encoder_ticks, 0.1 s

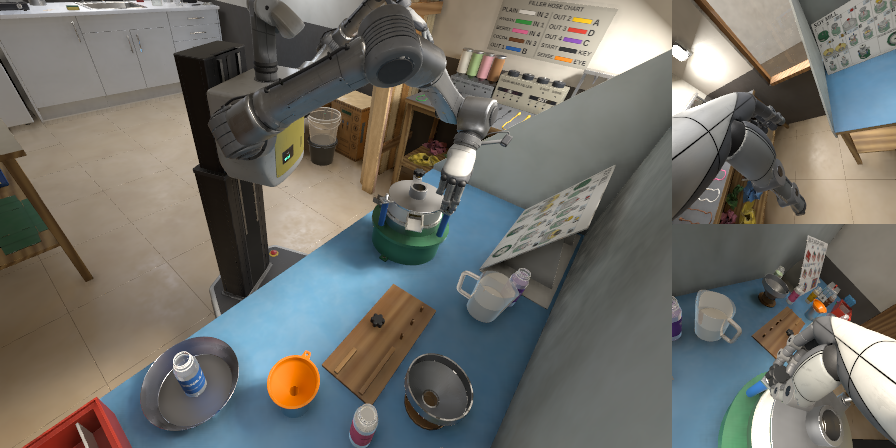R joints 126 27 -119 91 126 -92 165, 617 -92 983, -1 0 -100, -19 -98 0, 19, tips 15 31 134, 27 68 136, 7 65 133, -11 47 60. L joints -28 93 76 115 103 -98 25, 385 555 1196, 0 0 -100, -100 0 0, 104, tips 9 10 133, 25 -112 135, 7 -113 135, -11 -113 131. Torso joints 611. Base. Camera 501 -834 1464, -19 74 -65, 95 30 7
3478,2354,694,3079,3476,1000,3927,19,15,31,134,27,68,136,7,65,133,-11,47,60,1733,3112,2917,3359,3214,932,2330,104,9,10,133,25,-112,135,7,-113,135,-11,-113,131,611,0,0,2048

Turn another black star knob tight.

3475,2354,692,3070,3478,999,3933,4,17,55,125,24,54,131,6,60,132,-11,46,60,1733,3113,2915,3358,3214,934,2331,104,9,10,133,25,-112,135,7,-113,135,-11,-113,131,611,0,0,2048
